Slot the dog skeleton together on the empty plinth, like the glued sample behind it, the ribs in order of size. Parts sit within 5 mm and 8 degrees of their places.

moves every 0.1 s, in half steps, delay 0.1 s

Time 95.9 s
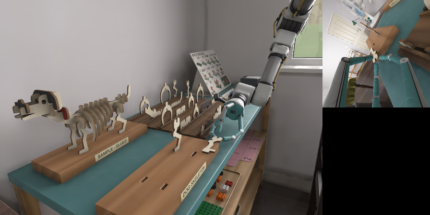C517 R543575414446527420515596523022t500482700i515508700m485509700e637486494

R501500494
R496502488
R492506479499500498500e499518488
R488506474e501526484
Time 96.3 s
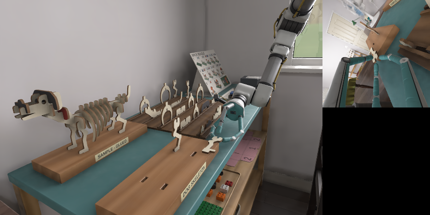C517 R543576413446528420515596523022t500482700i515508700m485509700e637486493

R485506474e501528482
R488506477e502524483
R490504483e502520486
R493502488e506516488
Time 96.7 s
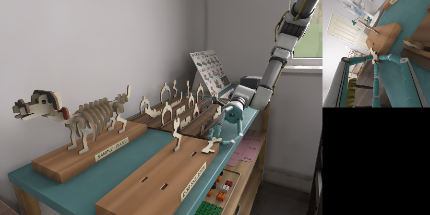C517 R541577410446527420516596522022t500482700i515508700m485509700e637490491

Re506512491
R499500496
hold
hold
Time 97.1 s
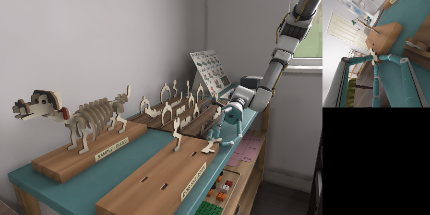C517 R540578409446528420516596522022t500482700i515508700m485509700e638492489

hold
Rt500502500i494497500m506497500
hold
Rt500502500
hold
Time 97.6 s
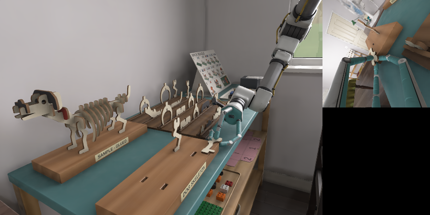C517 R540578409446528420516596522013t500484700i510506700m490506700e638493489

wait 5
R500496497e502500499
R500494497e506502498
R500490497e509502496
R500488497e510500497
R500486497e507496500
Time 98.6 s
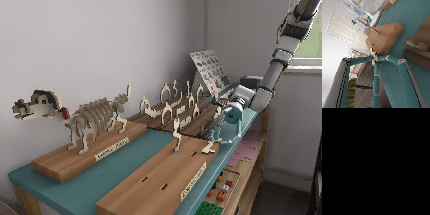C517 R540577409446528420516596523012t500485700i509505700m490506700e639493488

R500484497e505494504
R500482497e504492505
R499482496e502492506
R499484496e499492506
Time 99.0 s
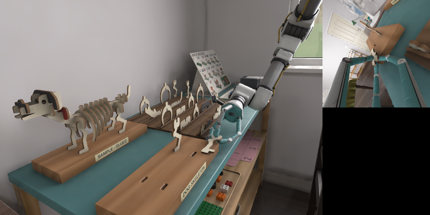C517 R540575408446528420516596523012t500485700i509505700m490506700e641492489

R499486496e499492506
R500490497e500494503
Re500496503
hold
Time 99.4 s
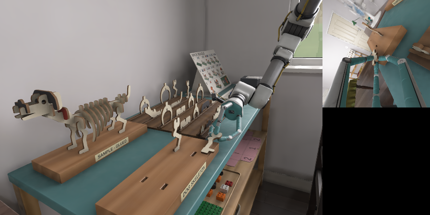C517 R540573408446528420516596522012t500485700i509505700m490506700e641491489

hold
Rt500511499
hold
Rt500509499
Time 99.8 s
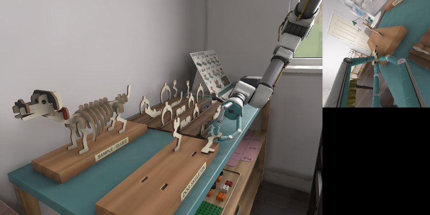C517 R540573408446527420516596522009t500490699i509506700m490506700e641491489

Rt500511498i500498499m500498499
Rt500514496i501496498m500495498
Rt500517495i501493498m501492498
Rt500517494i500489498m501489498
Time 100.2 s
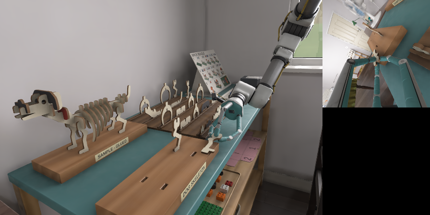C517 R540573408446527420516596522008t500495700i510509700m490509700e641491489

Rt500517492i500486497m501485497
Rt500517491i499482497m502482497
hold
hold
R508490511
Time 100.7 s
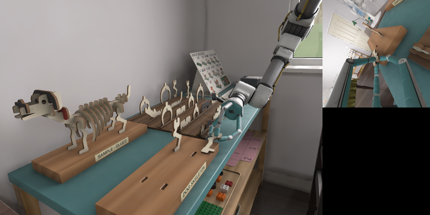C517 R540573408446527420516596522007t500493699i510506699m490506700e641491489

R518480524e517478510
R525474533e527470509
R529472538e527466512
R529472538e524462515
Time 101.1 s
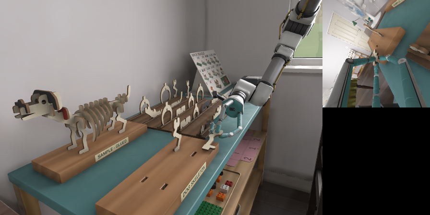C517 R542571411446528420516596523007t500493699i510506700m491506700e643488491

R527472539e518460517
R527470539
R526472538
R519480526
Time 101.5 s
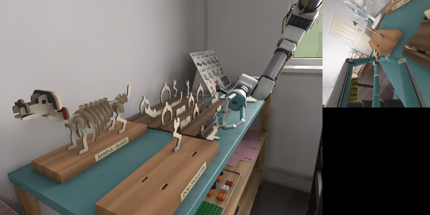C517 R546567418446528420516596523007t500493699i510506700m491506700e646482493

R512488513
hold
hold
hold
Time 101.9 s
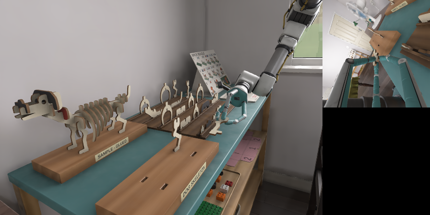C517 R549565422446528420516596523007t500493699i510506700m491506700e648478495

hold
R498494497504486499500
R496490498509474498500
R491486502513464500500
R492488503514460499500
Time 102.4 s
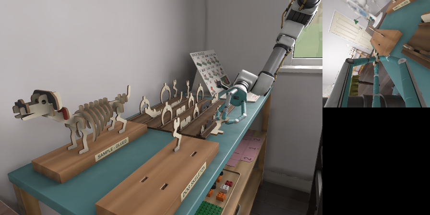C517 R549564421451529418515596525007t500493699i510506700m491506700e644477496

R494486502514460499500
R494484502514460499500
R493484500514460499500
R493484500514458499500
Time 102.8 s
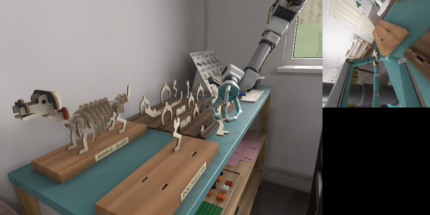C517 R549563421469535412508594534007t500493699i510506700m491506700e632472501

R494486499516458498500
R494484499516460498500
R494486499515460496500
R493486498513460498500
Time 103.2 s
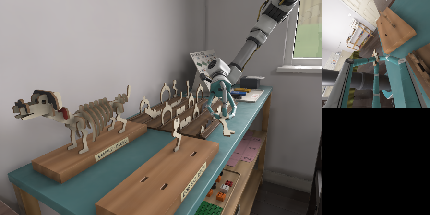C517 R549561421489542410500590543007t500493699i510506700m491506700e623471502

R493486498514458499500
R493486498514458499500
R495484496514460499500
R494484495516460498500
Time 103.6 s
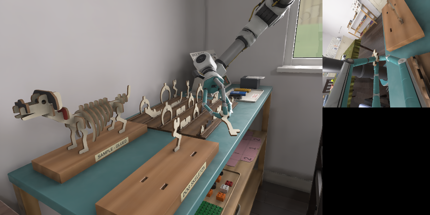C517 R549559421509549413490587548007t500493699i510506700m491506700e616474501

R495484494516460498500
R495484494517462500500
R494480489522472503500
R492474483529484508500
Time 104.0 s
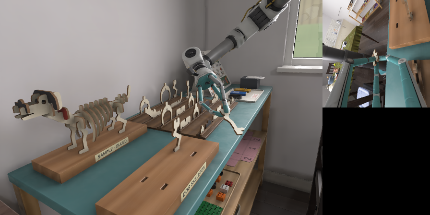C517 R549558421528556422480583552007t500493699i510506700m491506700e607478499

R492472479534492512500
R492470476536498515500
R491470474538500517500
R493470475538500517500
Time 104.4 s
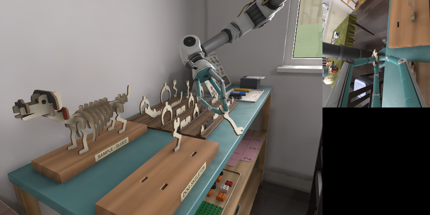C517 R548555420530569434472572563007t500493699i510506700m491506700e604475500

R493470475538500517500
R494470472536500515500
R492470473535500516500
R492472473536500515500
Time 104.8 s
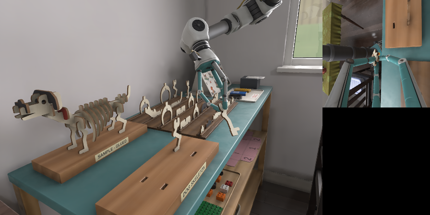C517 R546552417523584450466554577007t500493699i510506700m491506700e602471501

R492472473538500517500
R493474470538500517500
R493474470538500517500
R492474473536502515500
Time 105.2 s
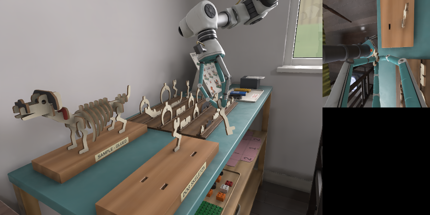C517 R544548414514594468462535586007t500493699i510506700m491506700e596471499

R492480479528512511500
R492486483519526506500
R494492485511536502500
R496494485507540500500
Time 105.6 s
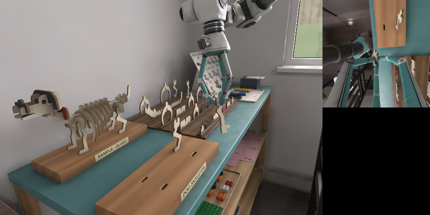C517 R542546412507598484465518592007t500493699i510506700m491506700e589475495

R496494485507542500500
R495496486507544500500
R495496484506544498500
R495496484506544498500
